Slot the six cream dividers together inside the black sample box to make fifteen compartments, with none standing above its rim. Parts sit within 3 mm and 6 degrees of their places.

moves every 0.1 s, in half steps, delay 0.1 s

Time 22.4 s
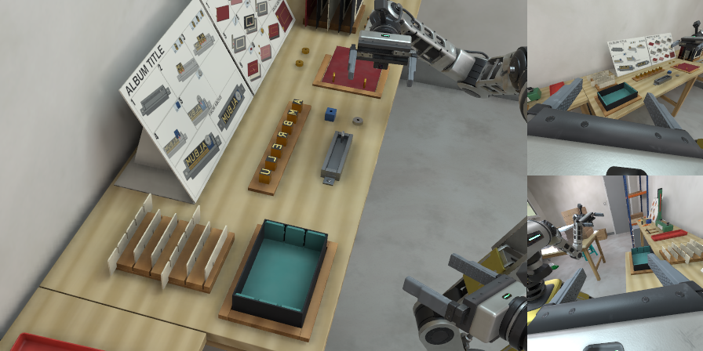C542 R568697553482512402402500518110e639728605 L568691419432514572572528563110e637746395

hold
E490506
E464520
E433538
E408552
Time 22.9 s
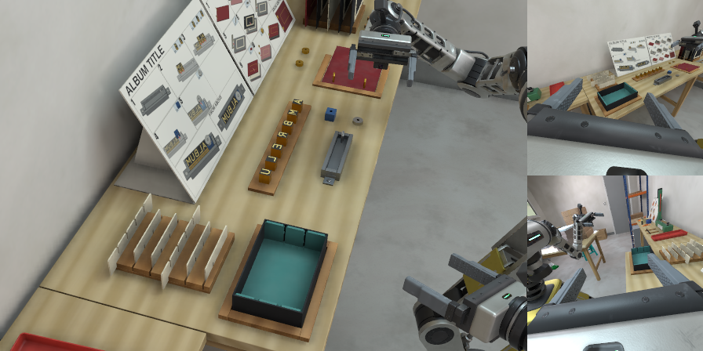C542 R568697553482512402402500518110e639728605 L568691419432514572572528563110e637746395

E402555
E419545
E450528
hold
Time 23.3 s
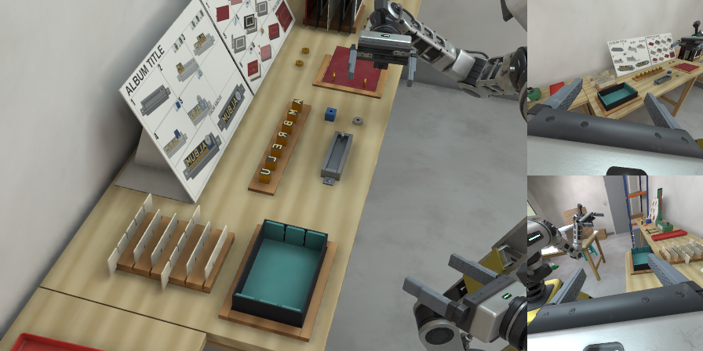C542 R568697553482512402402500518110e639728605 L568691419432514572572528563110e637746395

hold
hold
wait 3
R500498500 L500498500
R500488500e500488500 L500488500e500488500
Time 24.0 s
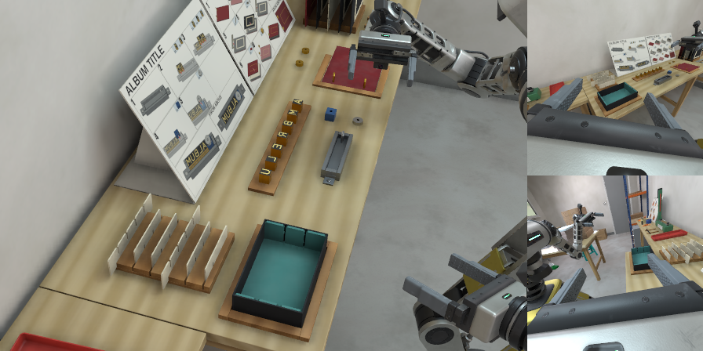C542 R568697553482512402402500518110e639728605 L568691419432514572572528563110e637746395

R500472500e500470500 L500472500e500470500
R500456500e498458501 L500456500e499458498
R500448500e497454503 L500448500e496452493
R500452500e499456502 L500452500e496454495
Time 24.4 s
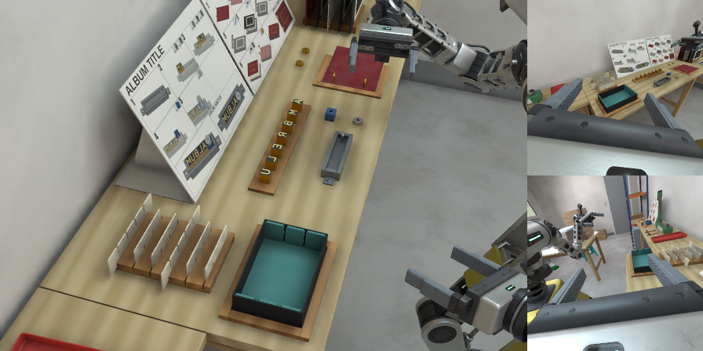C542 R568691553482512402402500518110e639723605 L568685419432514572572528563110e637741394

R500456500e500458500 L500456500e498458499
R500458500e500458500 L500458500e500458500
R500466500e501462498 L500466500e504462505
R500480500e505472495 L500480500e507474511
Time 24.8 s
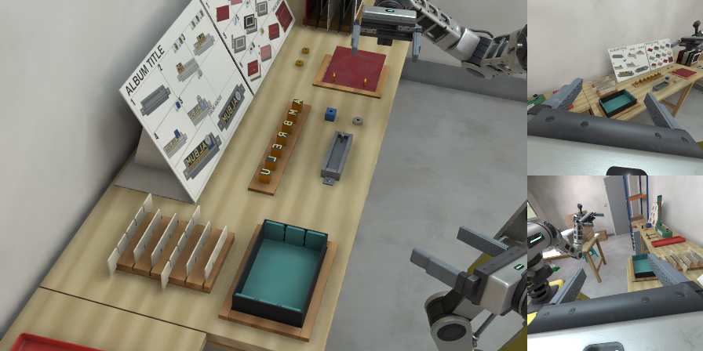C542 R568681553482512402402500518110e639713606 L568675419432514572572528563110e636731393

hold
hold
hold
hold
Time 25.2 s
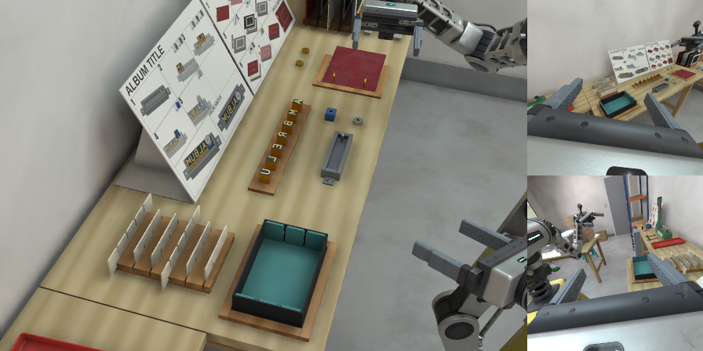C542 R568679553482512402402500518110e639710605 L568673419432514572572528563110e637728395

hold
B504500503
B514500512
B529501523
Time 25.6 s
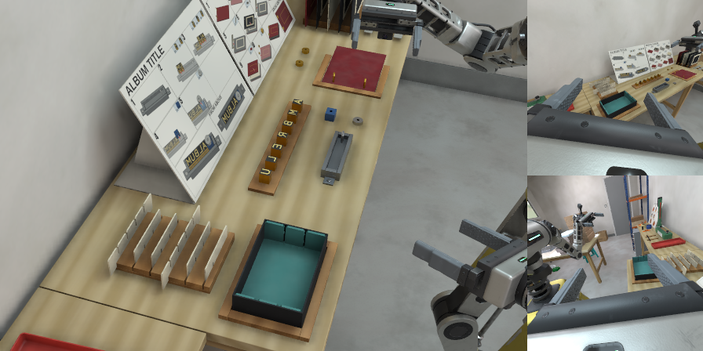C542 R566678552483512402401500517110e636710605 L567672418431514571571528564110e636728394

B542501533
R495502497 L495504497 B552502541
B558502547
L500500498 B561503549
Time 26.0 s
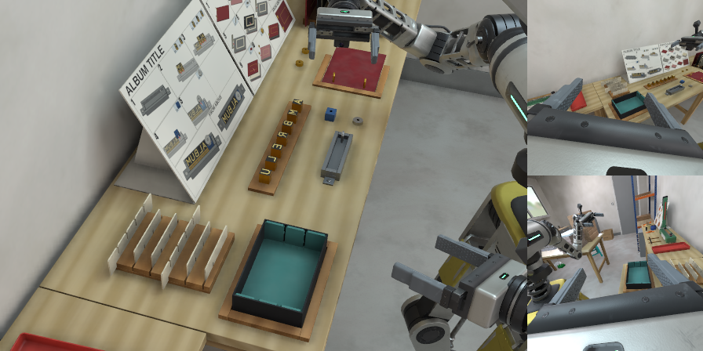C542 R538679539495512401400500505110e601710600 L555673406423514562564528572110e627728391

R498500498 B559503547
B554502543
B545501536
B533501527
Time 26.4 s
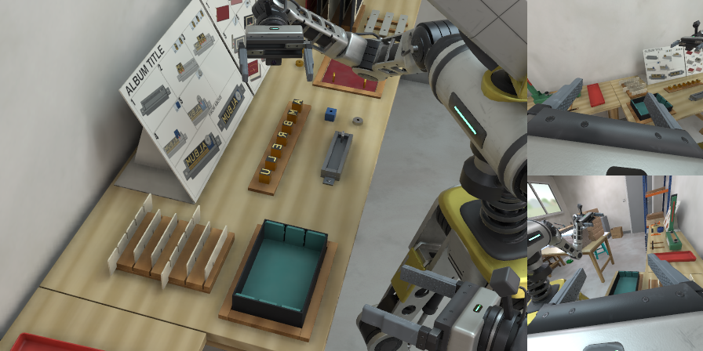C542 R508679520508512401400500492110e564710590 L543673391416514552554528580110e616728386

B519501516
R506498502 L504498502
hold
hold
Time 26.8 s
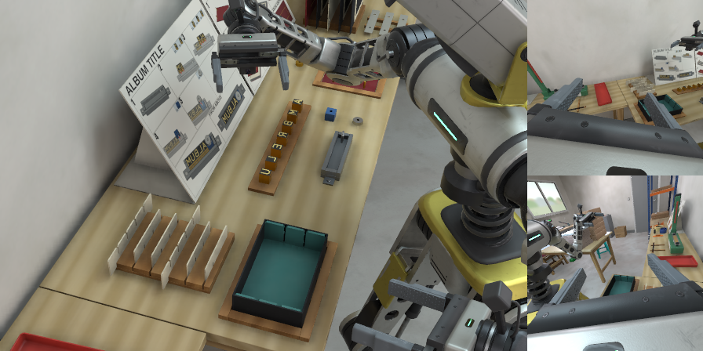C542 R503679516511512401401500489110e556710587 L541673388414514550551528581110e614728384

R498500500
hold
hold
hold
R490514492506502500460
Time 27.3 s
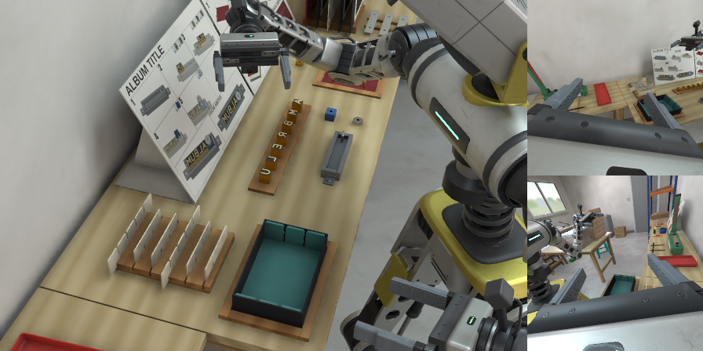C542 R503679516511512401401500489110e557710587 L541673388414514550551528581110e614728384

R480530484514506498460
R469548473524510497460
R459560465532514497460
R453568461536514497463
